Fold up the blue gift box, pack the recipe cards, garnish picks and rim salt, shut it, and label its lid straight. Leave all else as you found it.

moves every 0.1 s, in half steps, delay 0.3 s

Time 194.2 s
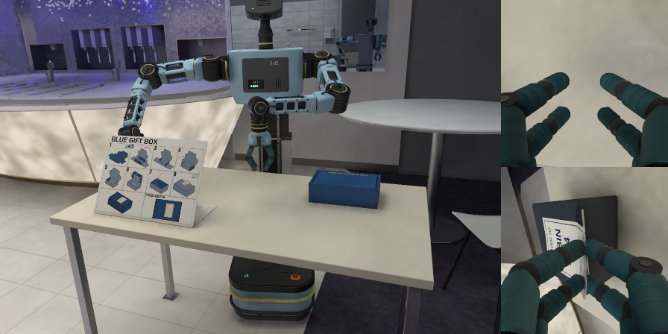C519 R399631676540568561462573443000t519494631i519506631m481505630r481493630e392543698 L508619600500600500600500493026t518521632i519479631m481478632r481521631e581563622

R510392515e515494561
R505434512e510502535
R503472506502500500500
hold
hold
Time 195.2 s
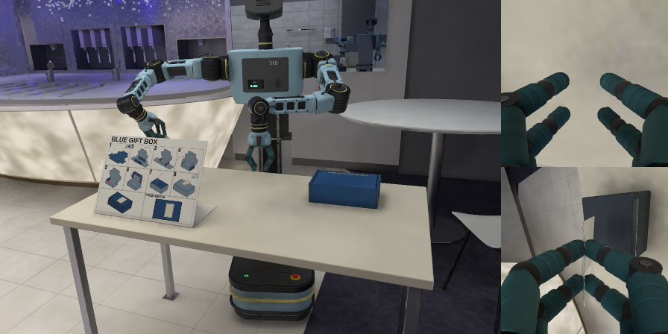C519 R400605678538572558460569440000t519495631i519506631m481505630r481493630e394539717 L508619600500600500600500493026t518521632i519479631m481478632r481521631e581563622

B495518494
B492528491
B489537488
B486544485
B484551482
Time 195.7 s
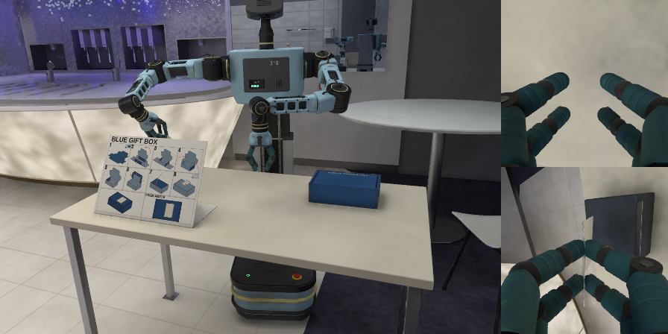C519 R402605680539572558460570441000t519495631i519506631m481505630r481493630e398539719 L510619600501600500600499492026t518521632i519479631m481478632r481521631e585563623

B483557480
B482562479
B481565479
B480566478
B480566477
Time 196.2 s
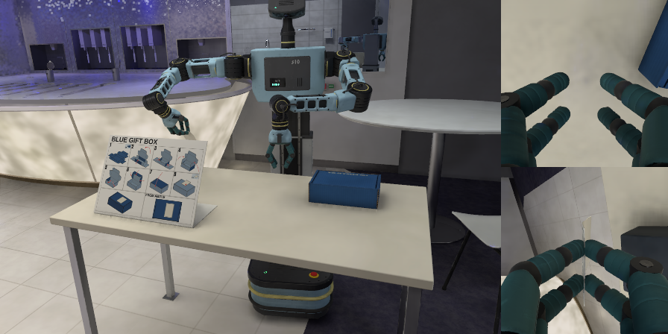C519 R427604692542572555456569443000t519495631i519506631m481505630r481493630e424539731 L529619606500600500599500486026t518521632i519479631m481478632r481521631e605563624

B480565477
B481563479
B483559480
B484554482
B486547484
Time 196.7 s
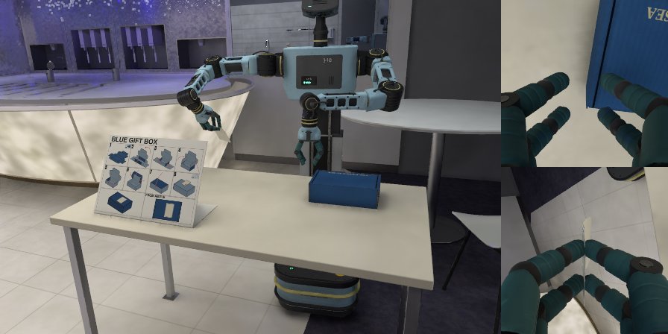C519 R462604706546572552451569447000t519495631i519506631m481505630r481493630e462539745 L557619612500600500598500478026t518521632i519479631m481478632r481521631e633563623

B488539487
B491530489
B493521493
B496512496
hold
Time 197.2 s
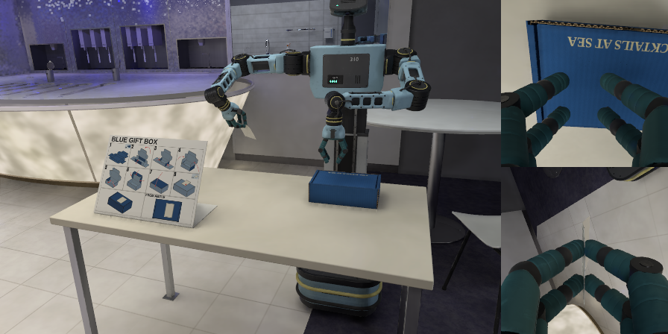C519 R490604714549572549448569450000t519495631i519506631m481505630r481493630e493539753 L579619614500600500596500472026t518521632i519479631m481478632r481521631e655563621

hold
hold
hold
hold
hold
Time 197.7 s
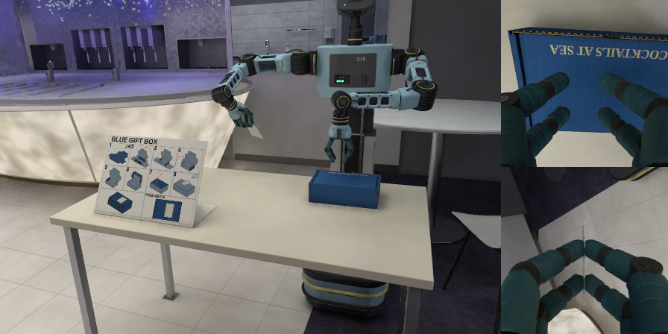C519 R496604716550572548447569451000t519495631i519506631m481505630r481493630e499539755 L584619615500600500596500470026t518521632i519479631m481478632r481521631e660563620

hold
hold
R493496475497476503500m500486493r500515492 Lt500494499i500504500m500506499r500495500
R489494451494450506500 Li500505500
R484492429491432510500 Lt500495500m500506500r500495500
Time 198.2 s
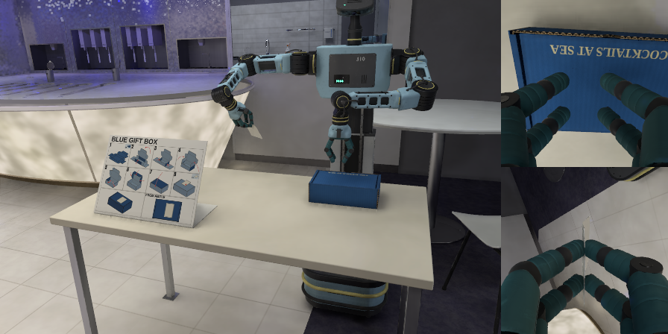C519 R496604716550572548447569451000t519495631i519506631m481505630r481493630e499539755 L584619615500600500596500471026t518521632i519479631m481478632r481521631e660563620

R484492423491426512500 Lt500498499i500503499m500504499r500497499
R487492420491424510500 Lt500493497i500510496m500511496r500489496
R493492420491424510500 Lt500497499i500504499m500504499r500496499
R501492417491424505500 Lt500495498i500508497m500508497r500492497
R508492413493424505500 L504498501500502500500t500494498i500510496m500510496r500490496
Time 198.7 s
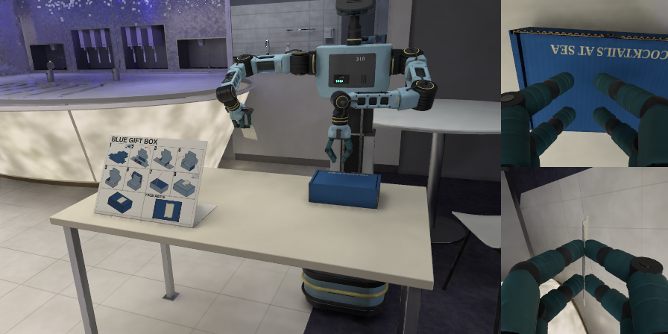C519 R493604706530576558464565433000t519495631i519506631m481505630r481493630e495539746 L584619615500600500596500470016t518516631i519483631m481484631r481516631e660563620

R515494408494424502500 L507498495500512500500t500504502i500496502m500495502r500505502
R520496406496424501500 L509496488500524500500
R527496406496424501500e495494413 L511494483500534500500
R535498407498424501500 L514492478500542500500
R542500409501424502500 L516492478500544500500
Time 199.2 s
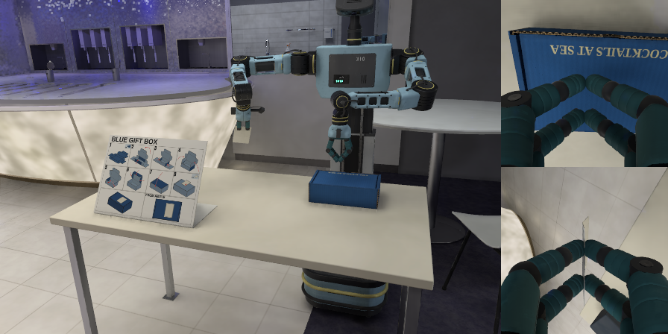C519 R492602686489580559508560421000t519495631i519506631m481505630r481493630e491540726 L584619614500600500594500467003t518511629i519491628m481491629r481509629e660563620

R551502410501424502500 L515492476500546500500
R556504411503422501500 L515494476500546500500
R560506411503422501500 L515492476500546500500
R570508414503424503500e527486408 L516492478501546502500e507492495
R579510415504424505500e534482403 L516492478499546503500e511488494
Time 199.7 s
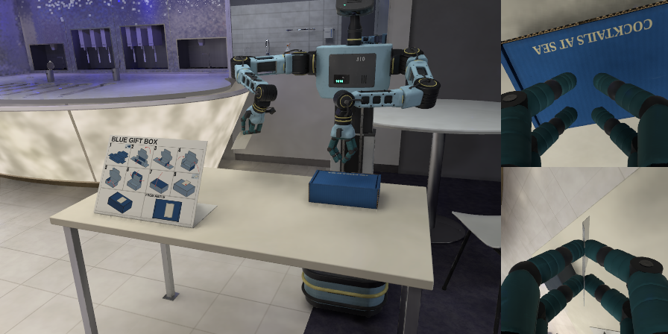C519 R498603668461579547545561435000t519495631i519506631m481505630r481493630e491539711 L586618610500600500582500443014t518515631i519485631m481485631r481515631e662561619

R586510417505424507500e543484405 L516492478498546501500e509486495
R589512420505424509500e545496410 L516492478498546501500
R594514423503424509500e551500415 L515492476500546500500
R600514427504424511500e556502417 L513492476500546500500
R610514432502424512500e564504416 L513492476500546500500
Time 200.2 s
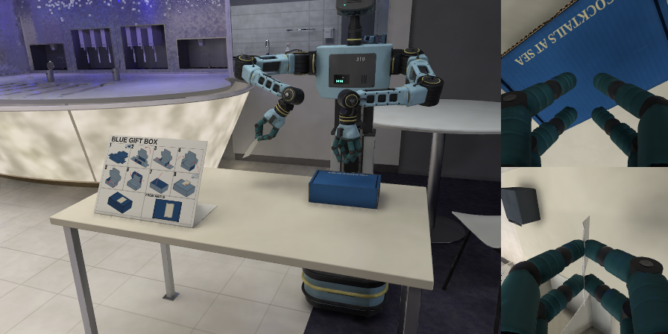C519 R512604648439577521571564471000t519495631i519506631m481505630r481493630e497537691 L589617605500600500558500419014t518515631i519485631m481485631r481515631e664558618

R620514437501426515500e573504417 L514492478500546500500
R626516441499426515500 L516492478500548500500
R629514444497426516500 L516492478500546500500
R633512451495426517500 L513492476498546501500
R639510462491428518500 L513492476498546501500
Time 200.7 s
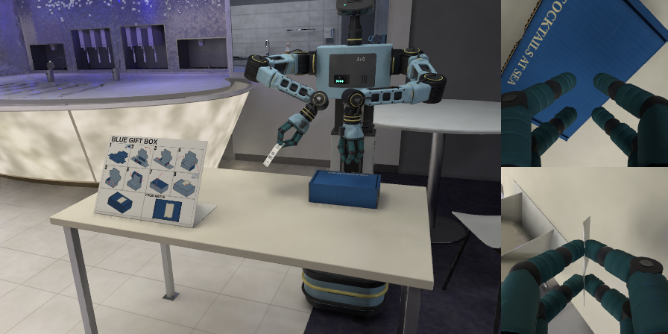C519 R533608632430571486569571513000t519495631i519506631m481505630r481493630e510537673 L591615599500600500527500404014t518515631i519485631m481485631r481515631e666556617

R645508473490430518500 L513492476498546501500
R650506480487432517500 L514492478500546500500
R650504481487432517500 L512492479500546500500
R643504484487436517500e602502471 L512494479500544500500
R600502488491454512500e570494482 L508494487498530501500
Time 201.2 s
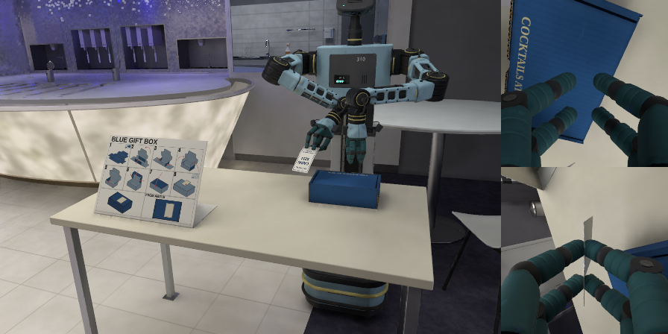C519 R565610620441559445540581543000t519495631i519506630m481505630r481493630e534540658 L594614593500600500490500401014t518515631i519485631m481485631r481515631e668554616

R554502496t500513494i499485493m499487494r499516492 L504496494498516501500
R517500500498490501500
hold
hold
Ri499484492m499486493r499515492
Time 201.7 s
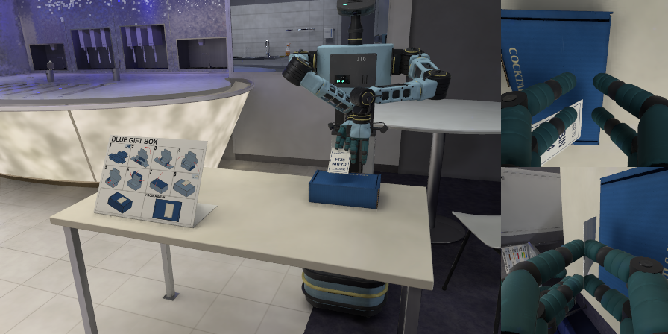C519 R588611617458550424517586547000t519495631i519506631m481505630r481493630e548540654 L596613590499600500467500406014t518515631i519485631m481485631r481515631e668553616

hold
hold
R497500503 L499500504
hold
hold
L499498503
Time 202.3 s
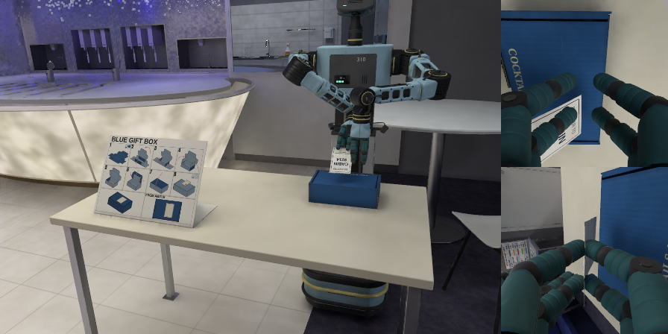C519 R588611617460550423516587547000t519495631i519506631m481505630r481494630e548540654 L596613590499600500466500406014t518515631i519485631m481485631r481515631e668553616

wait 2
R499524504
R500550506
R501566508 L499500503
R502566506 L492506507
R501560504 L468528524502500499500
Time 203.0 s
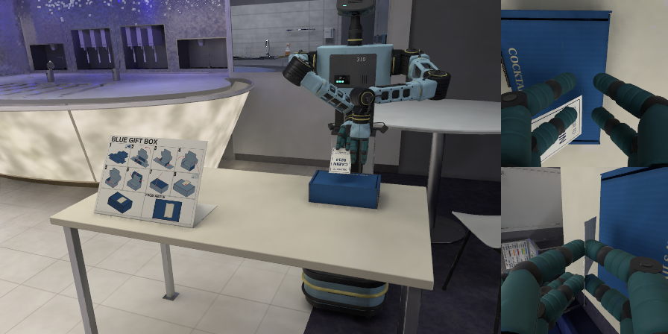C519 R588612617459550423516587547000t519495631i519506631m481505630r481494630e548540654 L596613590499600500466500406014t518515631i519485631m481485631r481515631e668553616

R499556503 L441552544504500499500
R499550503e505542507 L425570554506500498500e420528519
R497546503e498548511 L424574554506500498500
R499532503e495538510 L446564540
L470552523
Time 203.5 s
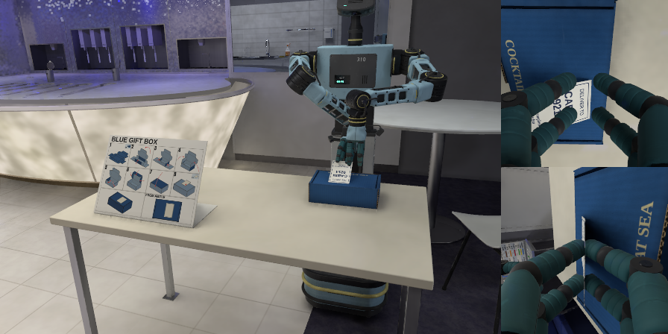C519 R588626617459549423516587547000t519495631i519506631m481505630r481494630e552551654 L590618594500600501466501406014t518515631i519485631m481485631r481515631e660557618

L491542510
L498540505
L501534502
L499524503
L501516504
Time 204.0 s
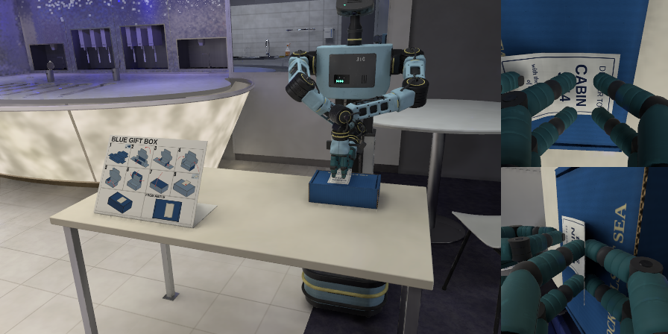C519 R588631618459550423516587547000t519495631i519506631m481505630r481494630e551556656 L581630600501600504466504406014t518515631i519485631m481485631r481515631e652560621

hold
hold
Rt500509495i499488494m499489495r499511494
R501496502t500503498i500496498m500496498r500504498 Li500500501r500501501
Rt500499500i500501500m500501500r500499500
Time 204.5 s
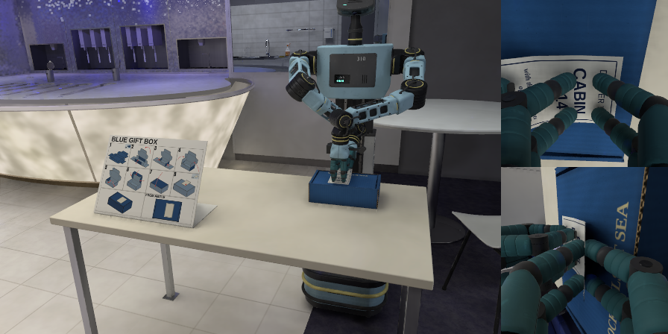C519 R588631617459550423516587547000t519495631i519506631m481505630r481494630e551556656 L581633600501600503466503406013t518514631i519485631m481485631r481515631e652562622

R499494503t500497500i500503500m500503500r500497500
Rt500495500i500505500m500505500r500495500
R499494503t500489500i500511500m500511500r500488500 Lt501502502
Rt500491500i500511499m500511500r500491501
R499496504i500509499m500507500r500495501 Lr500502502
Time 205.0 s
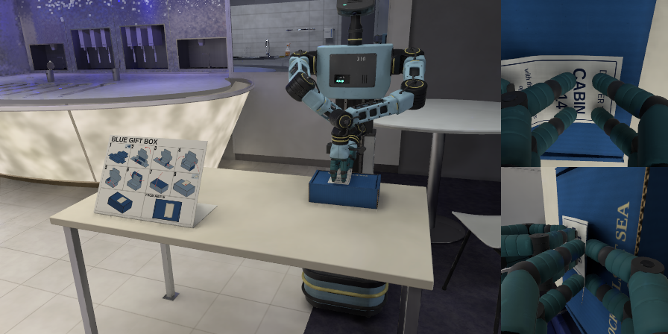C519 R588631617460550423516587547000t519493631i519508631m481508631r481492630e551556656 L581633600501600503466503406013t518514630i519485631m481485631r481514630e652562622

R501496508i500505498m500502500
R505498513m500499500 Lt500503501
R507498519i500502499 Lt500504501
R509498525i500501499 Lr500504501
R513494538i500500499 Lt500505502
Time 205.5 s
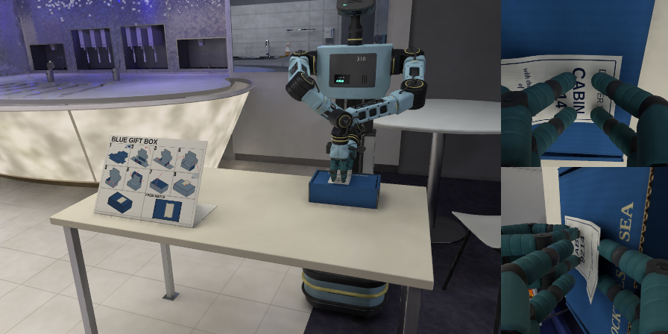C519 R588630617460549423516587547021t519483631i519520631m481518631r481483631e551555656 L581633600501600502466502406012t519513631i519485631m481485631r481514631e652562622

R518488551 L503514501t500506502r500506502
R524482570i500498499
R526478574i500497500 Lt500508503i500501500r500508503
R520486552 Lt500508503
Ri500498501 Lt500509503r500508503
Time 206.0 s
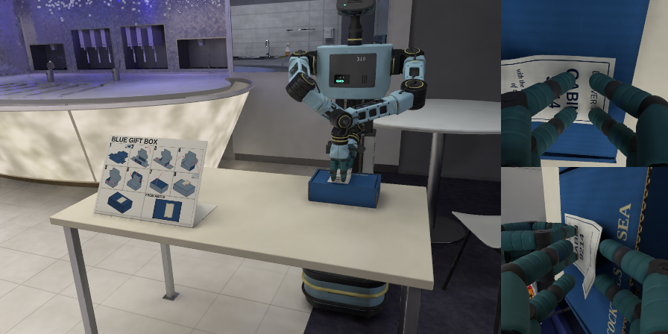C519 R589630622460549423516587547022t519483631i519521631m481517631r481483631e552556656 L581633600501600503466503406011t519512630i519484631m481485631r481512630e652562622

R503498508
Lt500510503r500509503
hold
Lt500511503r500510503
hold
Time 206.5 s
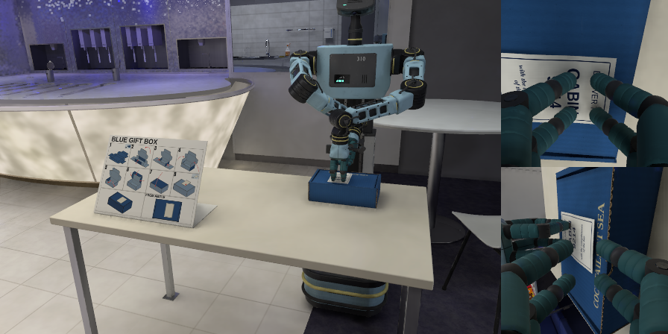C519 R593627632460550423516587547019t519483631i519518631m481517631r481483631e554558656 L581633601500600503466503406011t519513630i519485631m481485631r481513630e651562622

Lr500510503
R499502498 Lt500511503r500510503
Lr500510503
Lt500512504r500511503
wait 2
R460490514t500488500i500512500m500512500r500488500 L502512506498504501500t500512504
R419482530t500479500i500521500m500521500r500479500 L503510516494508502500r500510503
R387474541 L508508529t500512503
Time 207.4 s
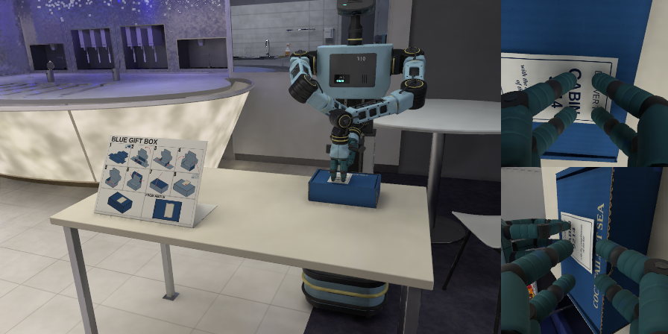C519 R593627632459550423516587547019t519483631i519517631m481517631r481483631e554558656 L581633601501600503466503406012t519514631i519485631m481485631r481515631e652562622

R379470547 L513510542
R379470548e412450516 L515510550r500503501
R387470548e422448519 L519512555t499501500r500498500
R421478536 L522512556t499489497i500504498m500504498r500490497
R459488521 L524512555t500480495i500511496m500511496r500482494
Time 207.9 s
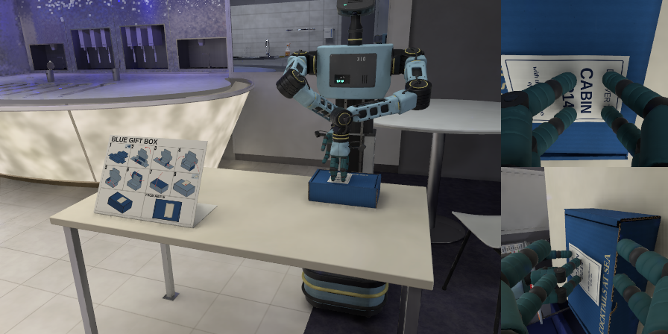C519 R575623639460550423516586548058t519463631i519537631m481537631r481464631e542552657 L582633605499600498463498407024t519526634i519485631m481485631r481525634e655562621

L522510545t500475492i500518492m500518492r500474489
L518508534t500478491i500521489m500521489r500474487
Lt500502501i500491503m500491503r500505502
hold
Lt500506503m500490504
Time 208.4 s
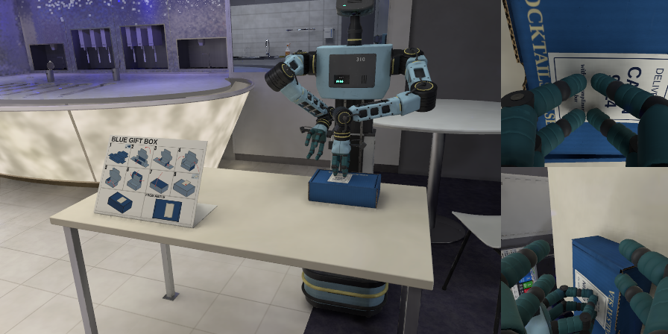C519 R562619644460550423516586547060t519462631i519538631m481538631r481463631e531545659 L586634615500600499463499407000t519510628i519497627m481495627r481507628e661564620

Lt500505502r500506502
L501502502t500505502r500505502
Lr500505502
L500504500t500505502
L499508498t500505502r500505502
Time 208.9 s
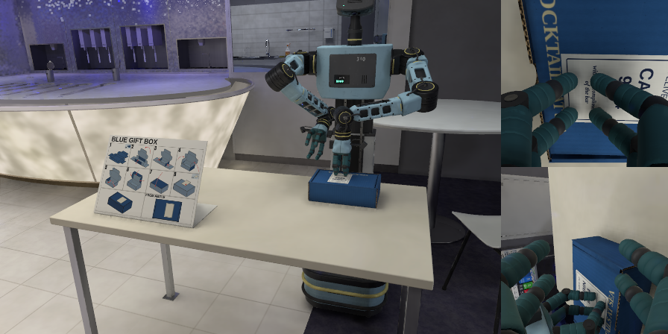C519 R562619644460550423516587547060t519462631i519538631m481538631r481463631e531545659 L587634617500600500463500407012t519514630i519486631m481485631r481513630e662564620

L495510491
L492510482
L487510469t500506502r500506502
L483510457r500507502
L483508451t500508503r500508503
L482508447
L481508445t500509503r500509503
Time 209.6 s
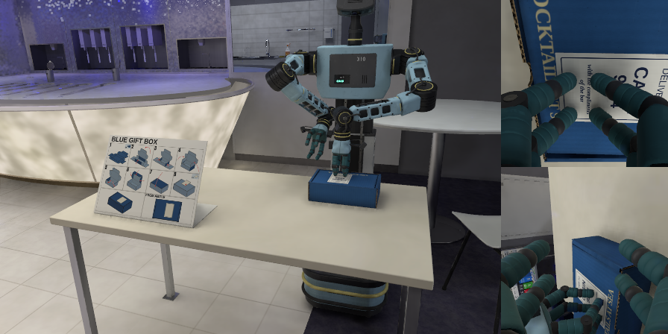C519 R563619644459550423516587547060t519462631i519538631m481538631r481463631e531545659 L586634615500600500463500407011t519512630i519485631m481485631r481512630e660564621

L481510445r500510503
L483510451t500510503
L487510462r500510503
L493510473t500510503r500510503
Lr500510503
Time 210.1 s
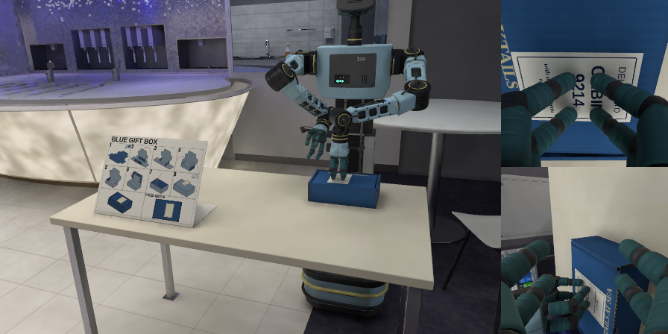C519 R562619644459550423516587547060t519462631i519538631m481538631r481463631e531545659 L582634604500600500463500407012t519513630i519485631m481485631r481513630e654563622

Lt500510503
Lt500509503
hold
hold
R488496496 L495492479500498500500t500522501i500488500m500488500r500522501
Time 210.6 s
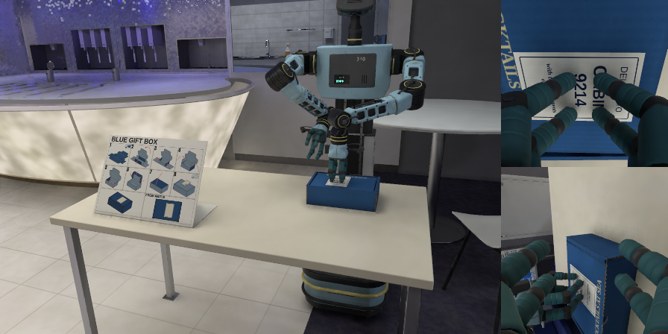C519 R562619644459550423516587547060t519462631i519538631m481538631r481463631e531545659 L580633599500600500463500407014t519515631i519485631m481485631r481515631e651562622

R477490493 L491472461t500536499i500477500m500477500r500536498
R468486492 L502456453t500536497r500537496e491470493
R466484495 L524444460500498500500t500512498r500512498
R470484498e462474518 L565442469t500494500r500496500
R470482498e454482527 L597444475t500488501m500497500r500489501
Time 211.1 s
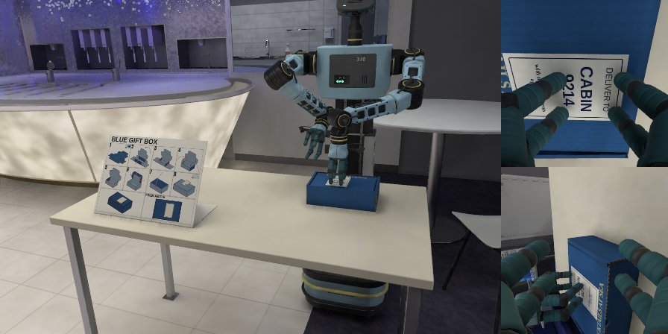C519 R559618643460550423516586548060t519462631i519538631m481538631r481463631e529543660 L579630594500600500464500407061t519546631i519468631m481469631r481544631e649560622

R469484496e444488534 L621448477
R468484494e444492539 L627448477t500496500
R466486495e445496543 L631450480r500498500
R466486495e446494544 L631450480
R466484495e445494549 L631448480
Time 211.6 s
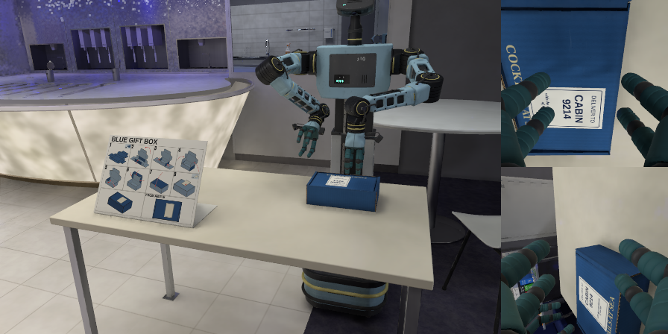C519 R552615642460550423516586548060t519462631i519538631m481538631r481463631e519539666 L597619588499600499464499407061t519539631i519462631m481462631r481539631e669554617

R468484494e449494549 L623452482
R478488497e466496535 L587466489
L547482494
hold
hold
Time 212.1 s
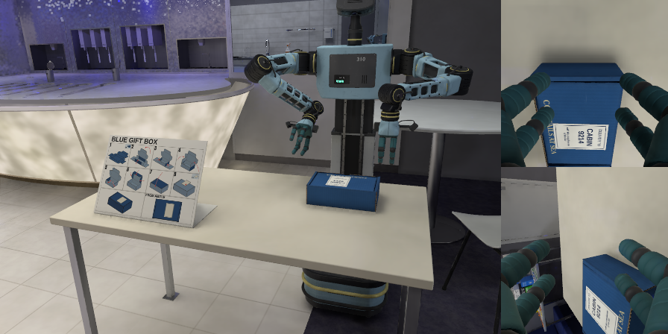C519 R546612640460550423516586548060t519462631i519538631m481538631r481463631e510538674 L621610584499600499464499407060t519539631i519462631m481462631r481539631e689550618

hold
hold
hold
hold
R501500504
hold
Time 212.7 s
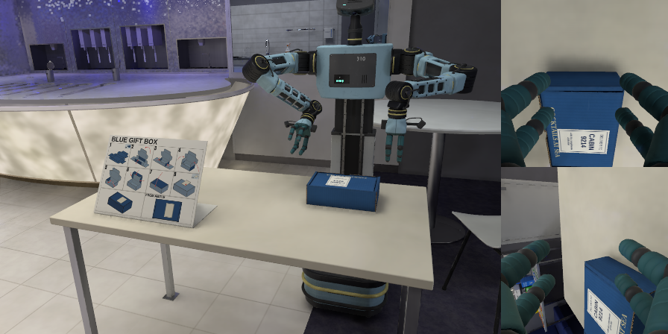C519 R545612640460550423516586547060t519462631i519538631m481538631r481463631e508537676 L625608583500600500464500407060t519539631i519462631m481462631r481539631e693549619

hold
R501498504
hold
hold
hold
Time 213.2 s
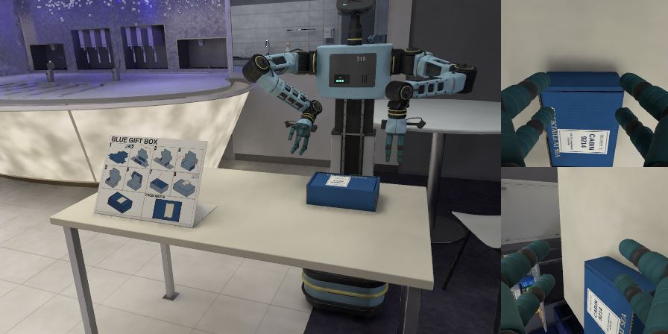C519 R545612640459550423516587547060t519462631i519538631m481538631r481463631e508538676 L625608583500600500464500407060t519539631i519462631m481462631r481539631e693549619

hold
hold
hold
hold
hold
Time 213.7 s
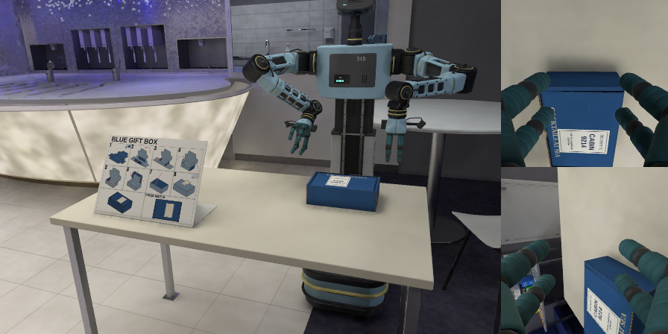C519 R545612640460550423516587547060t519462631i519538631m481538631r481463631e508537676 L625608583500600500464500407060t519539631i519462631m481462631r481539631e693549619

done
